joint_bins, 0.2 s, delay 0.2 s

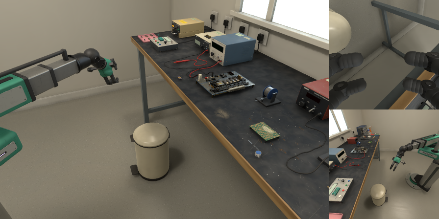R joints -80 82 97 16 -48 -43, 149 818 845, -8 69 -72, -42 63 65, 45, tips 18 -31 131, 18 31 131, -18 31 131, -18 -31 131. Torso joints 693. Camera 883 -155 1429, -33 75 -57, 92 39 -3

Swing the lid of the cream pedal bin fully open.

128 128 128 128 128 128 92 128 128 128 128 128 128 128 128 128 128 128 128 112
